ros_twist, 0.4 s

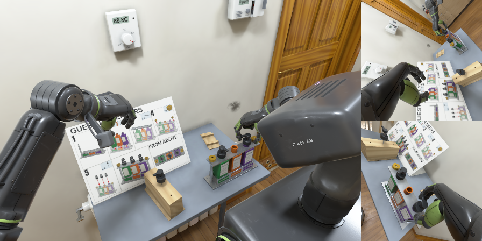R 401 -234 1059, -1 0 -100, 85 53 0, 43, tips 15 18 124, 24 76 125, 6 76 125, -10 41 63, -22 39 58. L 442 222 1269, 43 1 -90, -30 94 -14, 31, tips 15 -24 124, 24 -70 125, 6 -70 125, -10 -40 66, -21 -39 60. Base. Camera -63 295 1625, 73 -37 -58, -48 -87 -4

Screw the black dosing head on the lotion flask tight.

right_twist: {linear: {x: 0.006, y: -0.003, z: 0.001}, angular: {x: 0.00, y: -0.02, z: 1.79}}
right_gripper: {position: 0.043}
right_thumb: {thumb_x: 0.000, thumb_y: 0.000, thumb_z: 0.000}
right_index: {index_x: 0.000, index_y: 0.000, index_z: 0.000}
right_middle: {middle_x: 0.000, middle_y: 0.000, middle_z: 0.000}
right_ring: {ring_x: 0.000, ring_y: -0.002, ring_z: 0.003}
right_little: {little_x: 0.001, little_y: -0.001, little_z: 0.003}
left_twist: {linear: {x: 0.001, y: 0.001, z: -0.001}, angular: {x: 0.00, y: 0.00, z: 0.00}}
left_gripper: {position: 0.032}
left_thumb: {thumb_x: 0.000, thumb_y: 0.000, thumb_z: 0.000}
left_index: {index_x: 0.000, index_y: 0.000, index_z: 0.000}
left_middle: {middle_x: 0.000, middle_y: 0.000, middle_z: 0.000}
left_ring: {ring_x: 0.000, ring_y: 0.000, ring_z: 0.000}
left_little: {little_x: 0.000, little_y: 0.000, little_z: 0.000}
cmd_vel: {linear: {x: 0.000, y: 0.000}, angular: {z: 0.000}}
